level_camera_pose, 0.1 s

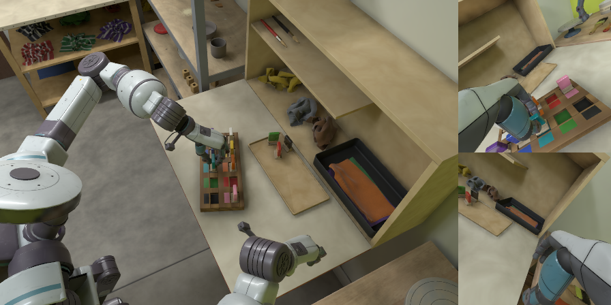R 167 940 339, 0 100 0, 90 0 43, 74, tips 21 10 153, 30 105 154, 5 106 155. L -59 1005 733, 5 100 0, -100 5 -5, 7, tips 21 -44 153, 30 -71 155, 5 -72 154. Base. Camera 1088, 0 80 61, 100 0 0
R542735335500600500590500543074t500500500i500500500m500500500 L485751433505600500400505495007t500500500i500500500m500500500 B500500500

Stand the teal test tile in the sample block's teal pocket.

L485752433505600500400505495000t501489497i500507498m500503499
